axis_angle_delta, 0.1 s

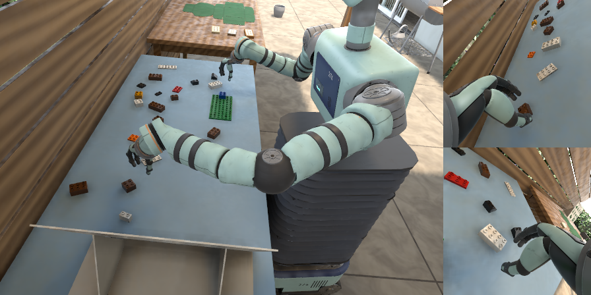R 354 -524 799, 0 0 -100, 51 -86 0, 45, tips 13 10 104, 18 68 105, 4 68 105. L 662 134 828, 0 0 -100, -71 70 0, 40, tips 13 -13 104, 18 -66 105, 3 -66 105. Base. Camera 528 765 1448, -11 -75 -65, -99 8 9

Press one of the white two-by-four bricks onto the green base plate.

right position: 0.0 0.0 0.0; thumb: 0.0 0.1 0.0; index: 0.0 0.0 0.0; middle: 0.0 0.0 0.0
left position: 0.0 0.0 0.0; gripper: 4.0; thumb: 0.0 0.0 0.0
base: 0.0 0.0 0.0
